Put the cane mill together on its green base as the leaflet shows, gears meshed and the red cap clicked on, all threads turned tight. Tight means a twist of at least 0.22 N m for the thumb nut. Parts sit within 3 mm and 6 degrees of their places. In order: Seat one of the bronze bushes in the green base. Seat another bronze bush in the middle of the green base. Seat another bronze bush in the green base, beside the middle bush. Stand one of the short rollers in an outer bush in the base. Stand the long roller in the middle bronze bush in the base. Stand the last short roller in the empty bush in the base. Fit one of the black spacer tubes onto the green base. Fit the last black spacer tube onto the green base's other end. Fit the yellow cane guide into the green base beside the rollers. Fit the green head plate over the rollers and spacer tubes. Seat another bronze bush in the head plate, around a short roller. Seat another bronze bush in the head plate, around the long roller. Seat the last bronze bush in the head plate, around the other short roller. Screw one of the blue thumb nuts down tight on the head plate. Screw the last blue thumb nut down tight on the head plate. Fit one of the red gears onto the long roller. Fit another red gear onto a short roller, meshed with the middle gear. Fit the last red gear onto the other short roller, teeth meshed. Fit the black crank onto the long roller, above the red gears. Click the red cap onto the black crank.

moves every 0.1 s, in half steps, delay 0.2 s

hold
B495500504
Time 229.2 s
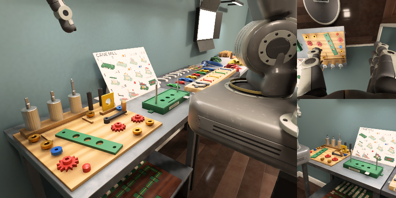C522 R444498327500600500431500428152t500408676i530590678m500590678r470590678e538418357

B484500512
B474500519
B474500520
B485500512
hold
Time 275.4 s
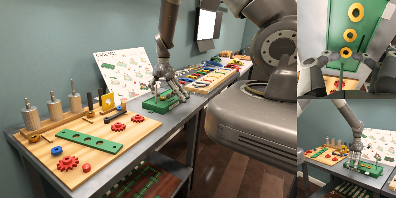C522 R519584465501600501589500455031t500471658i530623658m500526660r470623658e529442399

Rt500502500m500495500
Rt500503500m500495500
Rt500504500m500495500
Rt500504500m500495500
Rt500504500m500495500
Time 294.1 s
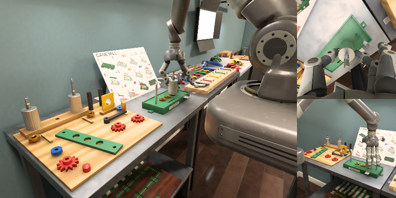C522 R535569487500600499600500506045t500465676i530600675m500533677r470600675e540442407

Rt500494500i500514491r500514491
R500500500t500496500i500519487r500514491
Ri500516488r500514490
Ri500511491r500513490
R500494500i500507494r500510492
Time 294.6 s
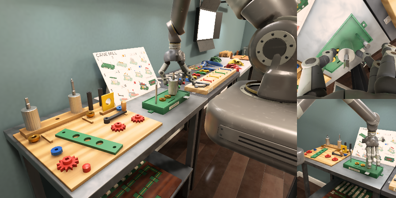C522 R535570487501600499600500506058t500458675i530612667m500539678r470611668e539443407

R500484500
R500466500t500500501
R500444500r500501499
R496422499
R489406495498502499500
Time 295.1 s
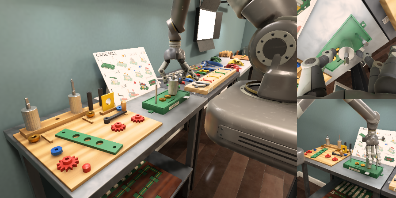C522 R535566487500600499600500507059t500457675i530624658m500540678r470624658e540441406

R476400489498504499500
R462406481500506500500
R440428471500508500500
R418458458498508499500
R405484453498508499500
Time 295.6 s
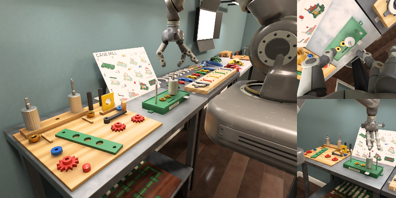C522 R531544485500600499600500504059t500457676i530624657m500540678r470624657e542432395

R401494452500508500500
R401496452500508500500
R403496452500508500500
R403498452500506500500
R403498452499506502500
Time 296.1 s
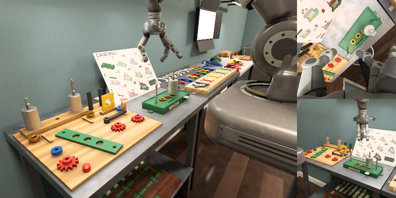C522 R505535472501600500600499495059t500458676i530624657m500540678r470624657e536430385

R404498450499508502500
R403498452500508500500
R401496452500508500500
R401496452499508502500
R403496452499508502500
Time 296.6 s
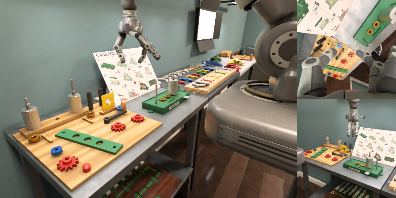C522 R478534458501600500599499488059t500458676i530624657m500540678r470624657e526433379

R405498453500506500500
R403498452500506500500
R403498452499508502500
R403496452499508502500
R403498452501508502500
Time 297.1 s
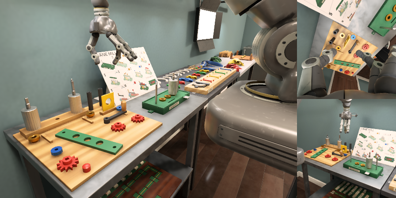C522 R450533445501600499598499481059t500458676i530624657m500540678r470624657e515440375

R409514454502508501500
R420542459500508500500
R438570470499506502500
R461592483499504502500e472540505
R480594490e481532507
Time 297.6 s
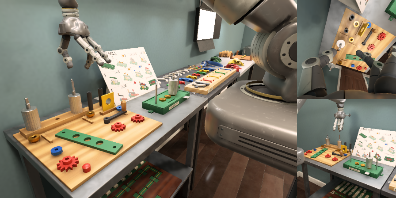C522 R427535433501600500596499473059t500458676i530624657m500540678r470624657e501453372

R492584498501502502500
R500564500
R502540501
R502520501
hold
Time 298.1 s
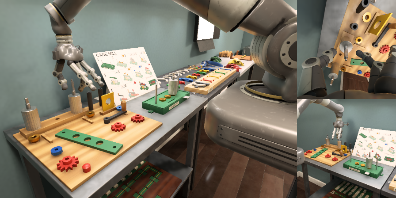C522 R419560429501600500595499470059t500457676i530624657m500540678r470624657e495462373

hold
hold
R501508502
R501516504
R501524504
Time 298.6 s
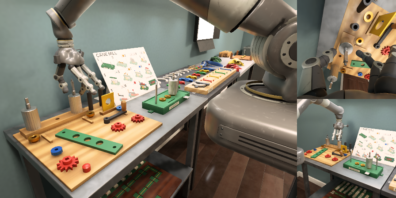C522 R419562429500600500595500470059t500457676i530624657m500540678r470624657e495463373

R499528504
R499526502
R500520500
hold
R502502501
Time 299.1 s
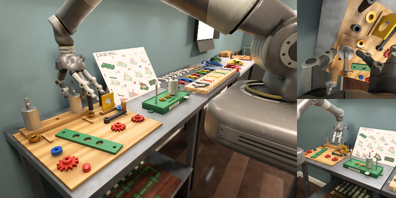C522 R419569430500600500595500470059t500457676i530624657m500540678r470624657e493466374

hold
hold
Rt500505500m500496501
hold
Rt500506499m500496500
Rt500506500m500495500
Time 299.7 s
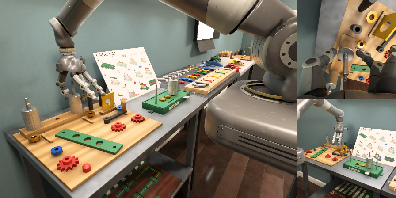C522 R419570430500600500595500470056t500459676i530624657m500538678r470624657e493466375

Rt500501500m500495500
Rm500495500
Rm500495500
Rt500512497i500498502m500485496r500498502
Rt500523493i500493506m500470489r500494505
Rt500532489m500459481r500493506
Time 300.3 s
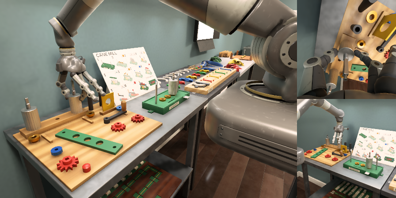C522 R419570430500600500595500470047t500462676i530624657m500532678r470624657e493466375

R500496500i500492506r500492506
R501488498i500492506m500459482r500492506
R500474500i500492506r500492506
R500446500i500492505m500458481r500492505
R506424502i500492505r500492505
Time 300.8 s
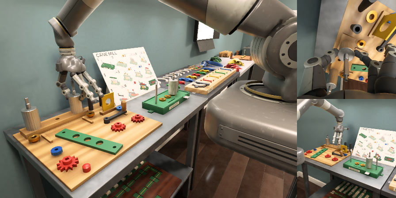C522 R419570430500600500595500470043t500465676i530615665m500531678r470615665e493466374

R519404507i500492505r500492505
R535398516i500492505r500492505
R558410524
R578432532
R591456538
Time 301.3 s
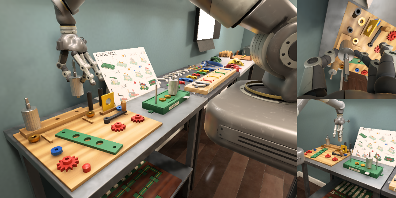C522 R425547432500600500595500470043t500465676i530601674m500531678r470602673e499456373

R598476542498502499500
R601492541
R603500541
R601506541
R602508543
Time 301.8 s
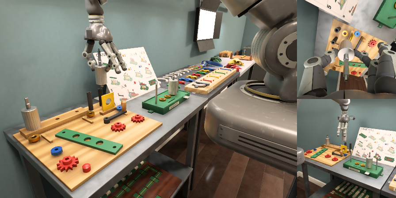C522 R450540443499600500595501469043t500465676i530599675m500531678r470600675e513441374

R600508543
R601506541
R601506541
R601508541
R600508543
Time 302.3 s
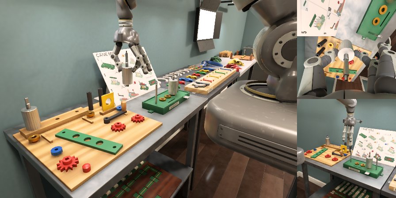C522 R479544455499600500595500469043t500465676i530599675m500531678r470600675e524434377

R601508541
R599510540
R599514540501502498500
R597522540
R591530538e525506538
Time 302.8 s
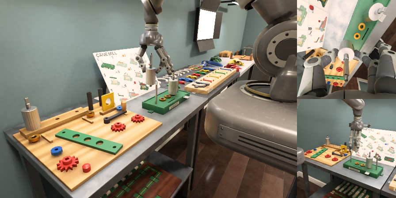C522 R506548466500600500595500469043t500465676i530599675m500531678r470600675e532431383

R572536531
R552540521
R526534509
R508522502
R501512498
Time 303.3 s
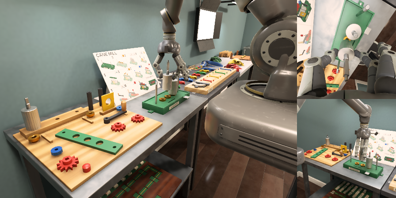C522 R526559475500600499595499468043t500465676i530599675m500531678r470600675e537434393

R501504498
R500498500
R500498500
hold
hold
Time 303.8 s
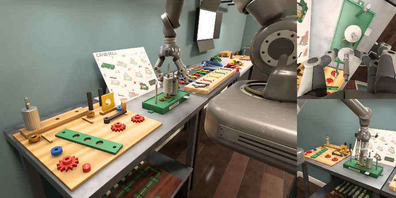C522 R527562475500600500595499469043t500465676i530599675m500531678r470600675e536435395

R501496498
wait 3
R503498505
R504502509500498500500
R504506507
R501510502
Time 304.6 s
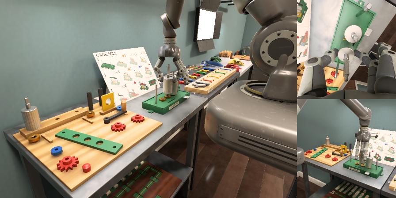C522 R527563475500600500595499469043t500465676i530599675m500531678r470600675e536436396

R501514498
R501516498
R500516500
R500514500
hold
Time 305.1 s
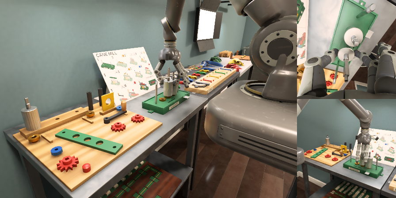C522 R527567476501600500595499469043t500465676i530599675m500531678r470600675e535438398

hold
R501508498t500522493m500467487
Rt500508498m500488497
Rt500499500m500501500
R501508498500500500500t500498500m500502500
Rt500497500m500502500
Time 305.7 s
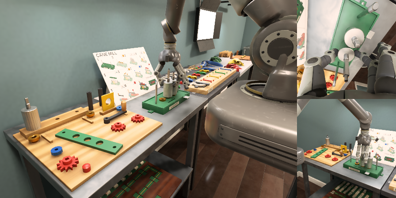C522 R527568476500600500595500469044t500464675i530599675m500532678r470600675e534439399

Rt500496500m500503500
Rt500493500i500512493m500508500r500512493
Ri500515491m500506500r500515491
Rt500497500i500514491r500513491
Ri500510493r500508494
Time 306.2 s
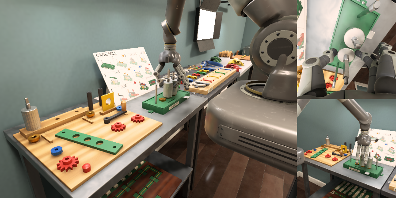C522 R527570476500600500595500469056t500459675i530605672m500538678r470606672e534439399

R500498500i500506495r500506496
R500490500i500505496r500507494
R500476500i500507494
R498454499i500506494r500508493
R493436496
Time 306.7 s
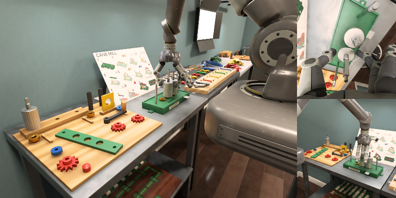C522 R527568476500600500595500469060t500457675i530619662m500540678r470617663e535438399

R471424484i500504497
R448424469
R429438455500496500500r500501499
R416454450498492499500i500502499
R411470446498486499500
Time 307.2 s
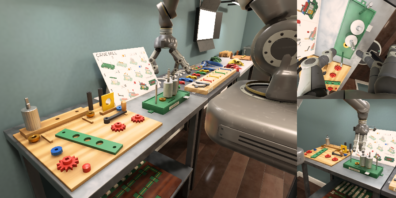C522 R519550471500600501595500470060t500457675i530624658m500540678r470624657e537431389

R409480446500480500500
R408486443500474500500
R408488443498472499500
R408490443498472499500
R406492443499474502500
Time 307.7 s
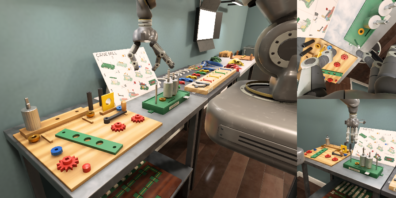C522 R494543456500600500599500487060t500457675i530624658m500540678r470624657e534428378

R408492443499474502500
R407490445500472500500
R407490445500472500500
R408492443499474502500
R408490443499474502500
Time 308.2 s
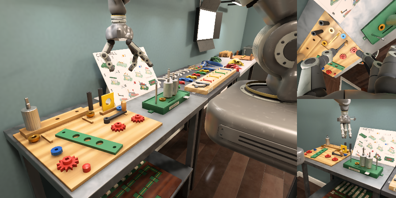C522 R468540440501600500599499514060t500457675i530624658m500540678r470624657e527430372

R408490443500472500500
R408492443500472500500
R408492443499472502500
R408490443499474502500
R408490443498474501500
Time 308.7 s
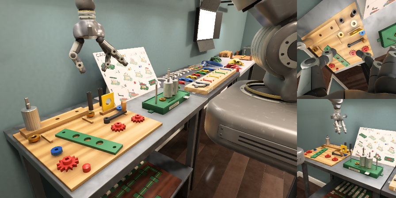C522 R442537424501600500592499539060t500457675i530624658m500540678r470624657e518435369

R408492443499472502500
R407494445499474502500
R408500443499480502500
R407510445499484502500
R411526446500490500500
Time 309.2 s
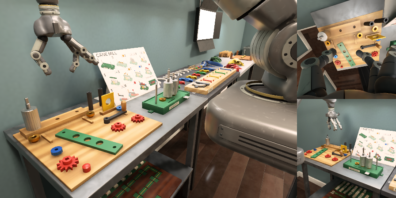C522 R417535409500600500579500561060t500457675i530624658m500540678r470624657e505446367

R418544450
R432568460
R450584471
R471584484
R487572494
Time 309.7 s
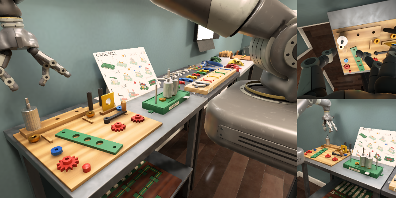C522 R396545396501600500575499566060t500457675i530624658m500540678r470624657e489470365

R496550501
R499530502
R501514502499500502500
hold
hold
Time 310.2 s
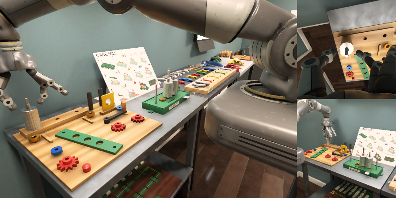C522 R392562394501600500576500566060t500457675i530624658m500540678r470624657e485479365

R500500500
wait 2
R501506502
R501516504
R501526504
R499530502
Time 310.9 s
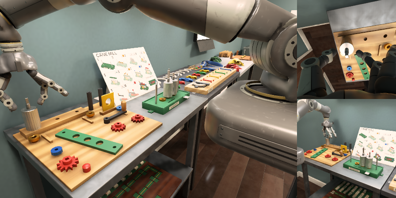C522 R392563394500600500575500566060t500457675i530624658m500540678r470624657e485479365

R500526500
R500518500
hold
hold
hold
